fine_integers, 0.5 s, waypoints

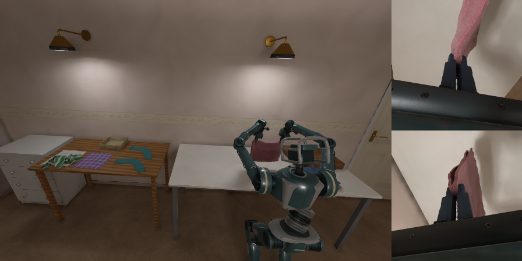R 519 -111 1112, 28 0 -96, -96 -1 -28, 5. L 520 126 1108, 26 0 -97, -97 -2 -26, 5. Base. Camera -861 667 1790, 92 2 -40, 4 -100 3
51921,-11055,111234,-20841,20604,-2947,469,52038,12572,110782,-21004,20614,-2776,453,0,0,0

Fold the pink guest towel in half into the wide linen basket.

52299,-11388,112662,-20615,20487,-3268,0,52475,12149,112210,-20742,20540,-3108,0,-2,-2,0
